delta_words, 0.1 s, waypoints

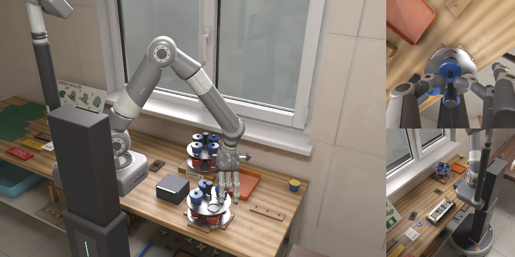R 118 943 1234, -13 99 -3, 21 0 -98, 16, tips 0 -21 157, 30 101 174, 0 18 160, -30 101 174. Base. Camera 1098, 0 48 88, 100 0 0

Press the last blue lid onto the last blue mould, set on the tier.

R left 20 up 60 away 20 ccw 15 open 7t500497500i500522485m500504500r500523484 B500500500
